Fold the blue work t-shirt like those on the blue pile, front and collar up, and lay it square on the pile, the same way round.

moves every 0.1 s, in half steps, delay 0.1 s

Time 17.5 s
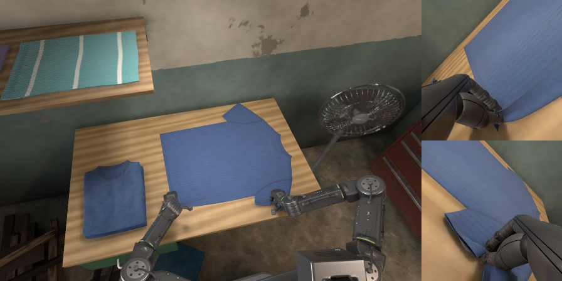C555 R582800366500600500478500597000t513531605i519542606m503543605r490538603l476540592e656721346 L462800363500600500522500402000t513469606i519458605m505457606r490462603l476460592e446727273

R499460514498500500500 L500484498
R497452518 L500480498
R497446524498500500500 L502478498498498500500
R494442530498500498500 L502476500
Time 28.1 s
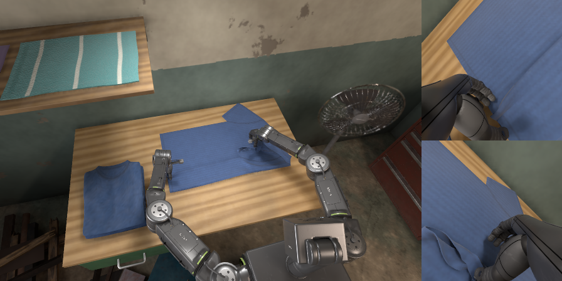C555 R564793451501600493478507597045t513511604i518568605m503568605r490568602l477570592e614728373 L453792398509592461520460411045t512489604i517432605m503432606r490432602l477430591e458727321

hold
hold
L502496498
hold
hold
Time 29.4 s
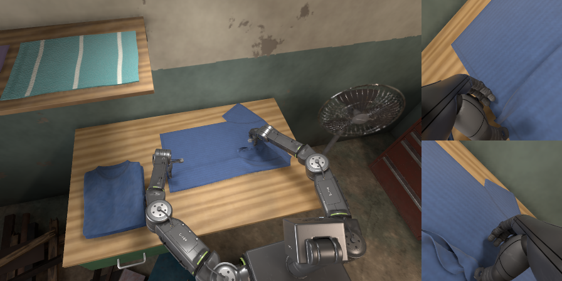C555 R564792452501600495478505597045t513511604i518568605m503568605r490568602l477570592e614728373 L453791399508593463521462410045t512489604i517432605m503432606r490432602l477430591e458727321

R511496483e520486501 L500498492508500502500e491492489
R515494477504500500500 L499500490512500503500
R520494471506500502500 L499500488514500503500
R522496467508500502500 L499502488516500503500
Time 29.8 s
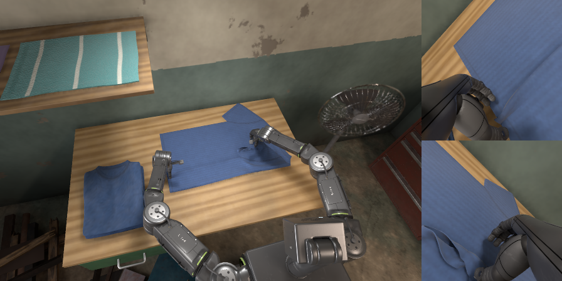C555 R566792449501600497478503597045t513511604i518568605m503568605r490568602l477570592e619725373 L453792399507595468521467408045t512489604i517432605m503432606r490432602l477430591e455725317

R524498467508500502500 L499502488518500505500
R524496467508500502500 L499504488522500505500
R522498467508500502500 L499504488524500505500
R520500469508500502500 L499506488524500503500
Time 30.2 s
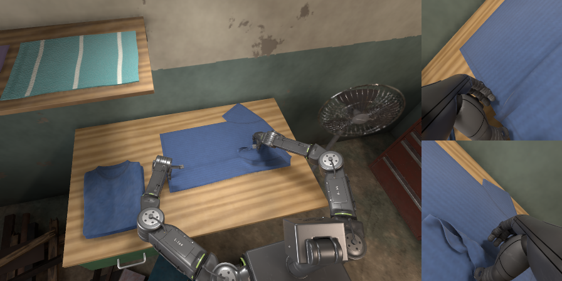C555 R569792445500600502478498597045t513511604i518568605m503568605r490568602l477570592e628722372 L452793397504598479522479405045t512489604i517432605m503432606r490432602l477430591e451725311

R518504473508500502500e528494496 L499510490524500503500
R515514479506500502500e518500497 L498516492526500506500
R515522483506500502500e512506499 L500520492526500506500
R513528487 L500520492526500506500
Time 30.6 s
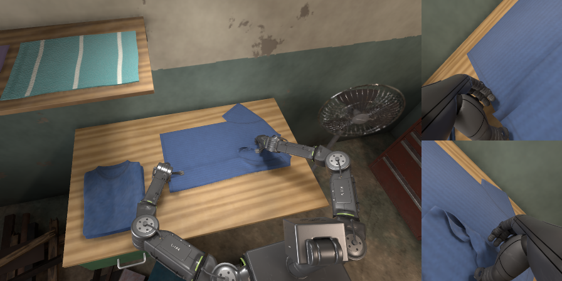C555 R572793441499600506478494597045t513511604i518568605m503568605r490568602l477570592e632721372 L451794397502600491522491403045t512489604i517432605m503432606r490432602l477430591e448726307

R513528489504500500500 L500518494526500506500
R508520498504500500500 L500512500520500503500
R504510508 L500506508
R497504524 L499502518
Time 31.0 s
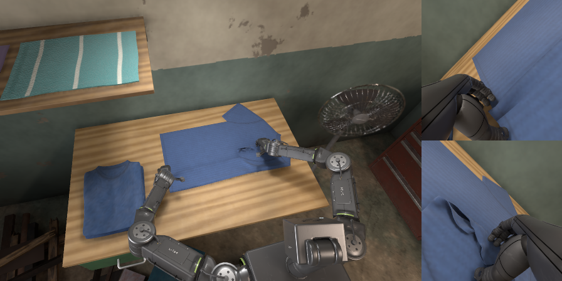C555 R573797441498600508478491597045t513511604i518568605m503568605r490568602l477570592e633723371 L451798397499600505522505403045t512489604i517432605m503432606r490432602l477430591e446729302

R492500534502500500500 L496500528e516498531
R491500542 L494498534
R489500545504500502500 L492498538
R491500544 L494498536
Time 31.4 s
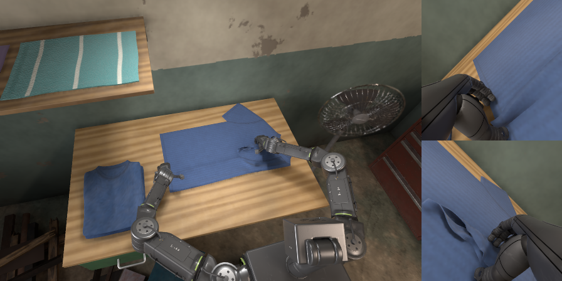C555 R572798447498600509478491597045t513511604i518568605m503568605r490568602l477570592e628725372 L450798403499600505522505403045t512489604i517432605m503432606r490432602l477430591e448729307

R492498540 L494498534
R492498536506500500500 L494496530
R492496534 L494496528
R492496530508500500500 L496496526
